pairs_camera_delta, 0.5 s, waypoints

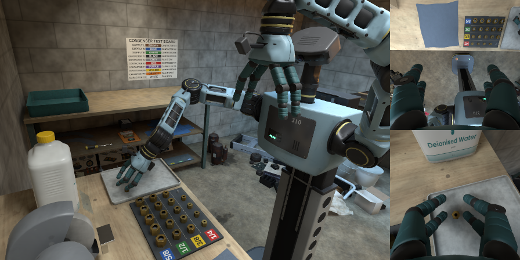R -270 194 882, -65 75 11, -28 -38 88, 29, tips 19 -23 131, 19 22 131, -19 23 131, -19 -23 131. L 145 -58 494, -5 92 38, -52 -35 78, 112, tips 19 66 131, 19 -66 131, -19 -66 131, -19 66 131. Base. Camera 581, 5 -92 -38

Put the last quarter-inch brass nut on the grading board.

R: position x=-1 y=+4 z=+3 rotation rx=+0.7 ry=-3.4 rz=-1.7 grip=-1 thumb thumb_x=+0 thumb_y=+1 thumb_z=+0 index index_x=+0 index_y=-1 index_z=+0 middle middle_x=+0 middle_y=-1 middle_z=+0 ring ring_x=+0 ring_y=+1 ring_z=+0 | L: position x=+0 y=+0 z=+0 | base forward=+0 left=+0 turn_left=+0.0
